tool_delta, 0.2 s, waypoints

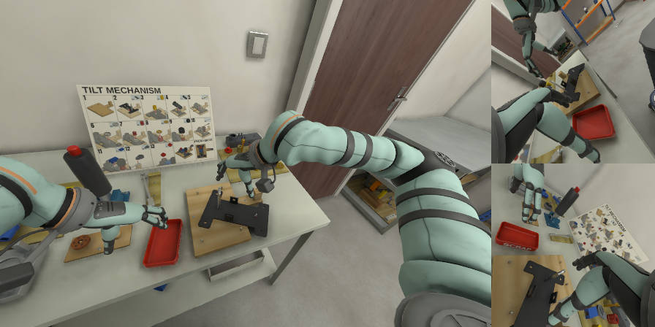R 10 312 284, 2 100 2, -83 0 55, 81, tips 12 -10 103, 20 89 104, 6 90 105. L -179 353 161, 0 100 0, -81 0 -59, 81, tips 13 10 103, 18 -89 104, 3 -90 105. Base. Head -25 25. Camera 464, 8 64 77, 99 -12 0

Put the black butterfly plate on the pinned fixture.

R498502512501500519500t500500500i500500500m500500500 L500500500500500499500 B500500500
